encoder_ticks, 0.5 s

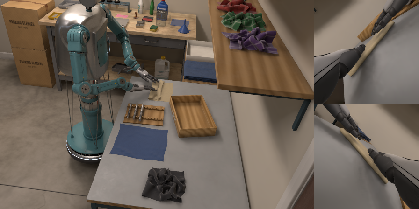R joints 10 26 -49 101 -19 -37 48, 429 -76 784, 32 13 -94, 87 35 34, 29, tips 56 104 75, 27 143 97, 4 153 102. L joints 30 38 -78 102 -26 -43 80, 429 100 784, 32 -12 -94, -87 35 -34, 30, tips 55 -104 74, 27 -144 97, 4 -153 102. Torso joints 365. Base. Camera 683 -1730 1960, -7 80 -59, 99 13 6
2159,2340,1490,3193,1837,1629,2597,29,56,104,75,27,143,97,4,153,102,2394,2486,1162,3208,1756,1555,2962,30,55,-104,74,27,-144,97,4,-153,102,365,0,0,2048

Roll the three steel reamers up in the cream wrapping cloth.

2128,2340,1497,3202,1807,1637,2606,29,56,104,75,27,144,96,4,153,102,2379,2489,1150,3215,1725,1546,2985,30,55,-104,74,27,-143,96,4,-154,101,365,0,0,2048
